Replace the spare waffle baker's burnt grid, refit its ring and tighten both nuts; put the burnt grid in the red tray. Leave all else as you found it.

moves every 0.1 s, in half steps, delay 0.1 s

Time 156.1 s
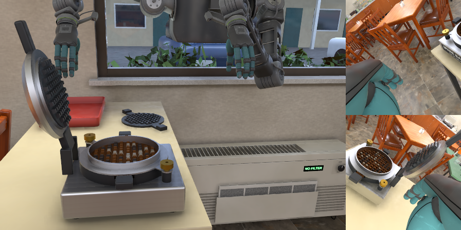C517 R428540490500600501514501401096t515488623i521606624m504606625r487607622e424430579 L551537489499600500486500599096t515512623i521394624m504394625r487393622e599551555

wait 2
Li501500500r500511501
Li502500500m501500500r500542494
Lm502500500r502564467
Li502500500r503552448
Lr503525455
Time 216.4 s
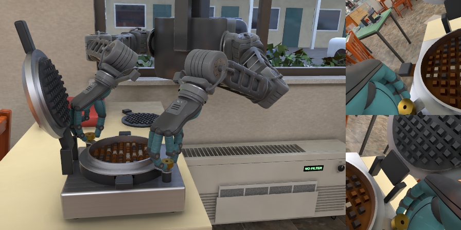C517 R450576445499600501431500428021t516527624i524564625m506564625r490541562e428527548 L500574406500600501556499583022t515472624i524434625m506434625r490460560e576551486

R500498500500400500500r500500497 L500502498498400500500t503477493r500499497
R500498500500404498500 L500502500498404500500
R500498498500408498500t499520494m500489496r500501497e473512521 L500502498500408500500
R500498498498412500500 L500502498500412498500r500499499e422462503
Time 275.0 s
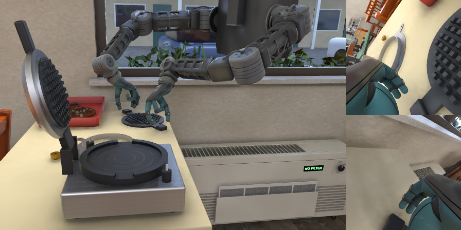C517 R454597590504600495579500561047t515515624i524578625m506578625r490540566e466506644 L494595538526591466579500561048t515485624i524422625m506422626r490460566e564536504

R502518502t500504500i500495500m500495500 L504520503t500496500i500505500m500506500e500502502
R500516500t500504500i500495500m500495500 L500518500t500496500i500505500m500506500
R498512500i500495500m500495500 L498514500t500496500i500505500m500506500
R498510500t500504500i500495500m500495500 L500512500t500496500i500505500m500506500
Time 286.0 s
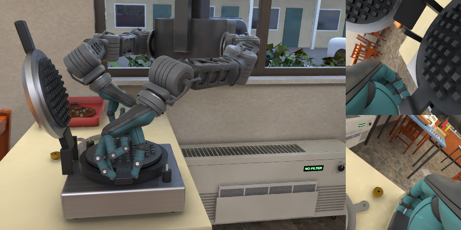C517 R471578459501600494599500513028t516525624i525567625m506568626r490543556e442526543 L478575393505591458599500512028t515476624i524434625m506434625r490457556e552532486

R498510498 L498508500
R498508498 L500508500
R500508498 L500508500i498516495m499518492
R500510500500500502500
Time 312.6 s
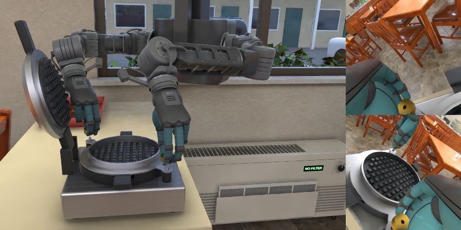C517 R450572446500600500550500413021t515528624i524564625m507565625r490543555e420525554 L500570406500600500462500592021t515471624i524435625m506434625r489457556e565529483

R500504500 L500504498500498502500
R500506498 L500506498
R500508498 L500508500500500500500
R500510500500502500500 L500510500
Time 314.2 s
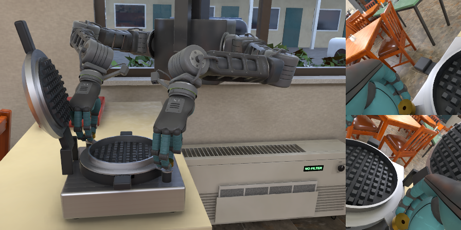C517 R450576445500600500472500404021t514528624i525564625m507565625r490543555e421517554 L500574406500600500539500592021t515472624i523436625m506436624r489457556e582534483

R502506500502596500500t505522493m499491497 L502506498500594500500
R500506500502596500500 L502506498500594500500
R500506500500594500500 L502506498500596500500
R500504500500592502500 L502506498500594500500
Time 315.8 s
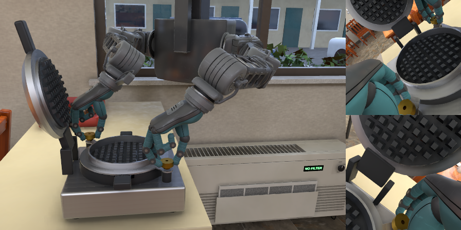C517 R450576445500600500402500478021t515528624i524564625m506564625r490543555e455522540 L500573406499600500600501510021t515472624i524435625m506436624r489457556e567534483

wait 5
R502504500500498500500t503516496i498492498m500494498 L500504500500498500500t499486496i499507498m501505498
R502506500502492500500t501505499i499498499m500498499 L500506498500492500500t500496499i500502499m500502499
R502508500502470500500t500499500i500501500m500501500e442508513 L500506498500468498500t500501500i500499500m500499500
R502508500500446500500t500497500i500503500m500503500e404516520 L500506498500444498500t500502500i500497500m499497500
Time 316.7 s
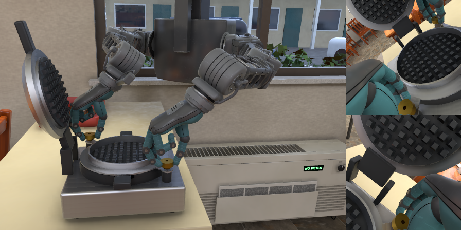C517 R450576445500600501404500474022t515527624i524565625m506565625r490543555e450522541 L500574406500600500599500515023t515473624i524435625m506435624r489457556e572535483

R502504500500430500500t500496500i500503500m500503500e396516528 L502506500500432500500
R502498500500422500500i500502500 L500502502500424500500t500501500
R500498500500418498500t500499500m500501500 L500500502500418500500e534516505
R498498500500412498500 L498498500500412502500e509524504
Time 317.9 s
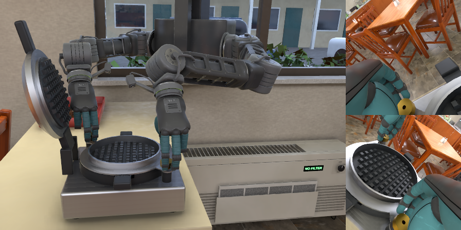C517 R450575445500600500544500410030t515524624i524569625m506569625r490540564e421533553 L500575406500600500466500594028t514476624i524432625m505432624r489458558e565538484

hold
R502500500
Rt500503500i499498500m500498500 Lt501498500i500500501m500501501r501500506
Rt500505500i499495500m500495500 L500500500500502500500t500495500i500503501m500503501
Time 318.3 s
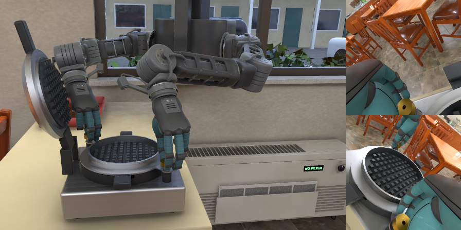C517 R450576445500600500549500413030t515524624i524569625m506569625r490540566e421533553 L500574406501600500461500592029t515476624i524432625m506431624r489459561e563537484

R500500500500502500500t500501500 L500500500500504500500t501500500m500504500
R500500500500504500500i500495500m500495500 L502502500500506500500t500501500i500506500m500505500r500500501
R500500500500506500500t500504499i500499500m500499500 Lt500499500i500502500m500501500
R500500500500506500500t501514496i500496498m500496498r500500499 L500500500500504500500t501488498i499505499m500503499r500500498
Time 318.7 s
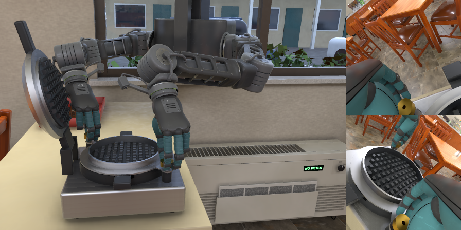C517 R450576445500600500548500412025t515524625i524564626m506565626r490540566e421533553 L500574406501600500464500593026t515476624i524435626m506435625r490459566e564538484

R498500502500506500500t502523493i499493497m500493496r500500497 L498500502500506500500t502479494i498508497m500506497r500500497
R498500500500526500500t502525492i499490497m500490496 L500500500500528502500t502475492i498511496m500509496
R500498498500558500500t502523493r500500497e484476509 L500500498500558502500t502477493i498512496r500500497
R500498500500578500500i498490497r500500497e488486508 L500498498500580500500t502480494r500500497
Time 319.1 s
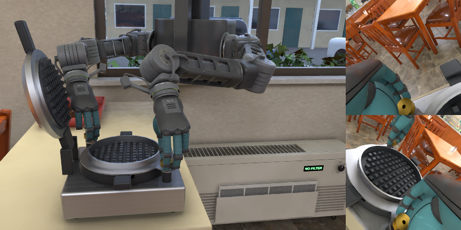C517 R450576445500600500539501408022t515528624i524564625m506566625r490540563e420532554 L500575406501600500472500596022t515472624i523435626m506435625r490459564e567538483

R498498500500588500500m499489496 L500498498500590500500t502478493i499513496m499510496e569508500
R498498500500594500500r500500497 L500496500500594500500r500500497
R498498500500596500500 L500496500502594502500t502477493
R496498499500596500500t503521493r500501497 L498496500502594502500r500499497e516496499
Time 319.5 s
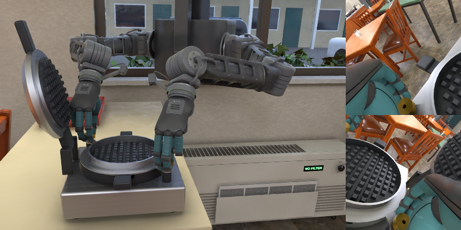C517 R450576445499600501471500404022t515529624i524565625m506566625r490540560e422528552 L500575406501600500541500591022t515472624i525435626m506436625r490459560e582541484

R496498499500592500500 L498496500500592502500
R496498499500588500500 L498496500500590502500
R496498501500578500500r500501499 L498496502500580502500i497514496r500499498
R498496502500570500500 L498494502502570500500
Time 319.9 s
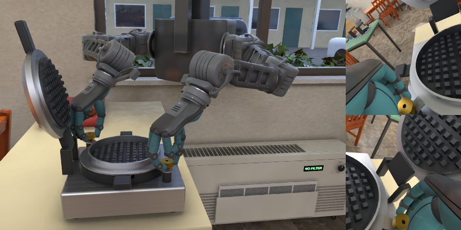C517 R450576445500600501418500442022t517528624i524565625m506565625r490541557e438527544 L500575406500600500588500547021t515472624i525434626m506436625r490458558e578540483

R496496501500564500500 L498496500502564500500
R498498502500546502500t500522493r500501499 L498496502500548500500
R498498502500520502500
L498496502500506500500
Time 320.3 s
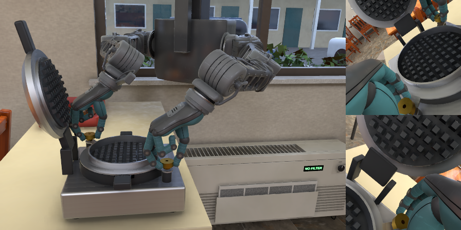C517 R450575445500600500402500478022t517528624i524565625m506565625r490543556e454527540 L500574406500600500600500510022t515472624i524434626m506435625r490458556e566535483

R498496502500500500500
hold
R500500500500500500500 L500500500
hold
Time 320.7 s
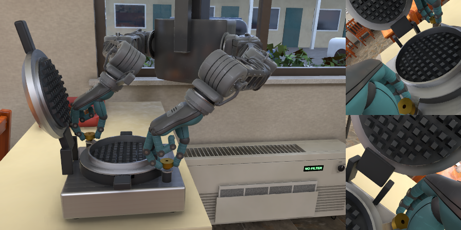C517 R450575445500600500402500479022t517528624i524565625m506565625r490543556e454527540 L500574406500600500600500509022t515472624i524434626m506435625r490458556e565535483

hold
hold
Rt499522493
R500500500500500500500
Lt501478492r499499500
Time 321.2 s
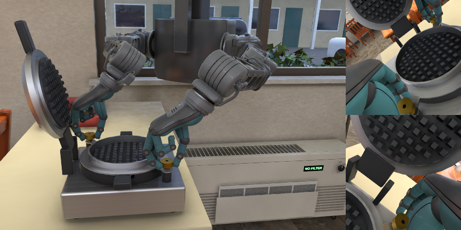C517 R450576445499600500402499480022t516528624i524565625m506565625r490543556e455527540 L500574406500600500600500509022t515472624i524434626m506435625r490458556e565535483

hold
hold
R498498502500494498500t499514496i499493498m500493497 L498498502500498500500t500486496i498510497m500506498
R496496501500486498500t500503499i500498499m500498499 L498496502500492500500t500497500i500502500m500502500
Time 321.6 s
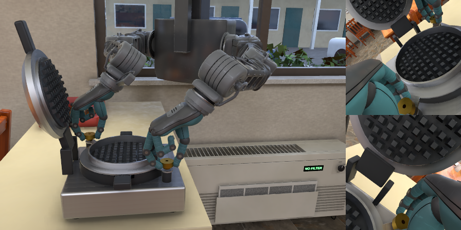C517 R450575445499600500402499479022t516528624i524565625m506565625r490543556e454527540 L500574406500600500600500510022t515472624i524434626m506435625r489457556e565535483

R496498499502464498500t500499500i500502500m500502500 L500494502500468500500t500501500i500498500m500498500
R498498500502442500500t499497500i500504500m500504500 L500496500500444500500t501503500i500496500m500496500
R500498500500428500500 L500498500500432500500i500496500
R500500502500420498500i500502500 L498500502500424500500t501502500
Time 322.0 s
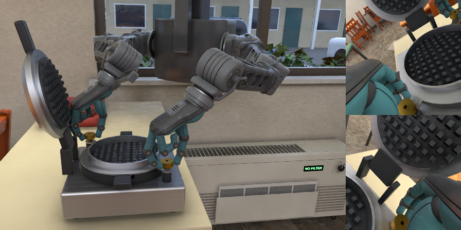C517 R450575445499600500412499453028t517524625i524567625m506567625r490543556e443527542 L500574406500600500593500536027t515474624i524432626m506432625r489457556e574539483

R502502500500412498500e411504539 L498502502500416500500t500501500r501502503e531532508
R502502500500406498500 L500500500500408500500i500500499r501501505
R502500500500402500500 L500500500502404502500r500501505
R502498500498404500500r500499503 L498498498500406502500r500501505
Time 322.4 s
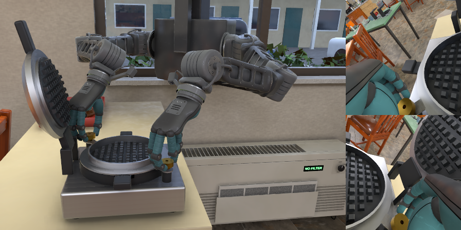C517 R449575445499600501464501407030t516524624i524569625m506569625r490543556e422529552 L500574406500600501547500588030t515476624i524430625m506431625r490458560e581544484

R502498498498406498500r500498505e467508520 L500500498500408500500m501500500r500501505
R502498500500408498500r500498506 L498500500500412500500r500501504
R500498498498414500500i500501500r500499506 L498500500500416500500
R502500498498420498500t499501500r500499505 L500500500500420498500
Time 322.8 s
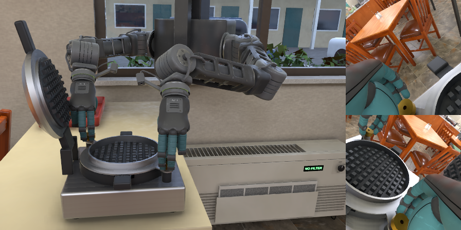C517 R449575445499600501528501404030t516524624i524569625m506569625r490541562e419532554 L500574406499600500484500599030t515476624i524430625m507431625r490459565e570542484

R504500501498448498500 L502500500500448498500
R502498500498478500500r500500502 L500500502500480500500
hold
R502500500
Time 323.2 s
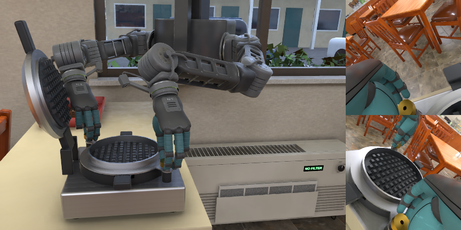C517 R450575445500600500550500413029t515525624i524569625m506569625r490540566e421534553 L500574406499600500462500592030t515476624i524430625m507431625r490459565e563541484

Rt500505500i500496500m501496500 Lt500495500i500504500m500505500
R500500498500502500500
R500500500500504500500t500502500i500496500m500495500 L500500498500504500500t500495500i500504500m500505500
R500500500500504500500t500499500i500496500m500498500 Lt500501500i500504500m499500500
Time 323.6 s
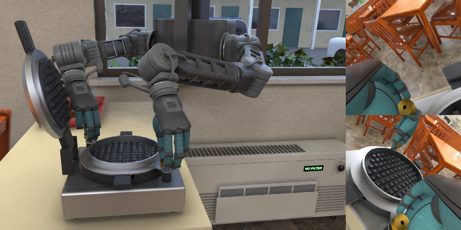C517 R450575445500600500549500413025t515526625i524566625m507566625r490540566e421534553 L500574406499600500462500593025t515474625i524433625m507434626r490459565e563541484

R500500500500504500500i500495500m499500500 L500500500500504500500i500505500
R500500500500506500500t501510498i499498500m500497499 L500500500500506500500i500502500
R500500500500510500500t502519495i499495498m500493497r500500497 L500500500500510500500t500489498i499502499m500505498
R498500500500534500500t502517495i499496498e486488507 L500500502500534500500t501483496i498504498m500508497r500500497
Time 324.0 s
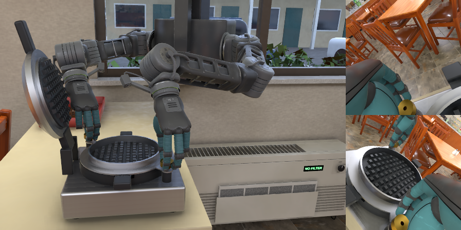C517 R450575445500600500546500411024t515526625i524565626m506565625r490540566e421534553 L500574406499600500466500594026t515475625i524436626m506434626r490459565e564541484

R500500500500562500500t502517496i499494498r500500497 L500500500500562500500t500487497i499504499m500506498
R500500500500580500500t501516495m499493497r500500497 L500500498500580500500t501487497i499506499m500507498r500500497
R500500498500588498500t501517495i498492498m499492497 L500500498500588500500t500485496i499508498m500508497r500500497
R500500498500592498500t502520494i498490497m499490496r500500497 L500500498500590500500t501481494i499509497m500509496
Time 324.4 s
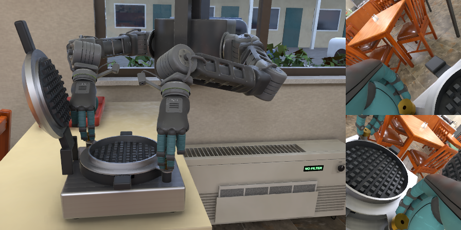C517 R450575445500600501502501400022t515528624i524565625m506565625r490541562e418531555 L500574406500600500511500599022t516473625i524435625m506435625r490459562e574544484

R498500498500594500500t502523493m500489496r500500497 L500500498500592500500t501479493i499510497m500510496r500500497e535500501
R498500500500594500500 L500500498500594500500t501477493i498511497m500511496r500499497
R498500500500594500500r500501497 L500498500502594500500t501477492i498510497
R498500500500590500500m500490496 L500498500502590502500r500499497
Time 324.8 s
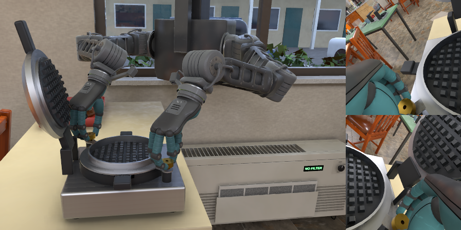C517 R450575445500600500439500421021t515528624i524565625m506564625r490541558e426528550 L500574406501600500571499570021t516472624i524435625m506436625r490459559e581544484

R498500500500580500500t502516495i499493498m500493497 L500500500500580502500i498511496r500499498
R498500500500568500500t502519494m500492497r500501499 L498500500500568500500
R498500500500562500500 L498500500500562500500t500479493i498512496r500499499
R498500500500542502500r500501499 L498500500500542500500
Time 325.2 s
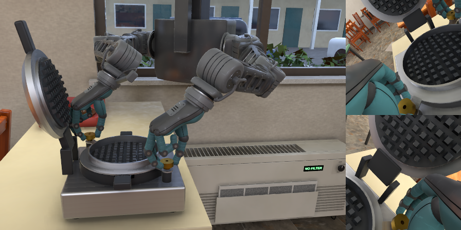C517 R450575445501600500406501466022t515527624i524564625m506564625r490542556e444527542 L500574406500600501597500523021t516472624i524435625m506435625r490458556e572541483

L498500500500518500500
L498500502
R498500500500500500500
Rt503521494i498491498m499491497
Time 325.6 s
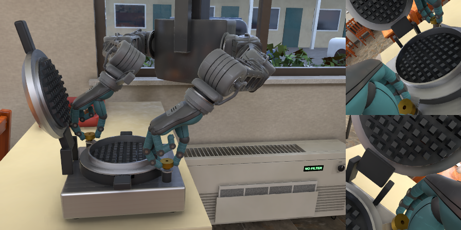C517 R450575445500600500402500478022t515528624i524565625m506565625r490543556e454527540 L500574406500600501600500509021t516472624i524435625m506436625r490457556e564536484

Rt503519495i499492498m499492497 Lt500481494i499509497m500510496
R498500500500498500500t501508498i499497499m500497499 Lt500492498i500504499m500504499
R498500502500494500500t500499500i500501500m501501500 L500498500500496500500t500501500i500499500m500499500
R498502500500474500500t500497500i500503500m501503500e449496510 L500498500498474500500t500503500i500497500m500497500
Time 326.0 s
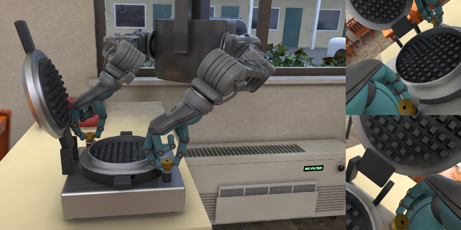C517 R450575445500600500403500477023t515526625i524565625m506565625r490543556e452527540 L500574406500600501599500511023t516473624i524435625m506435626r490457556e565536484

R498502500500450500500t499497500i500503500m500504500 L500500500498450500500t500503500i499496500m500496500
R500500502502436500500 L500502500500436500500
R500500502502424500500 L498502502502424500500e548534506
R502500498500410500500 L500500500500412500500m500499500r500501503e527540507
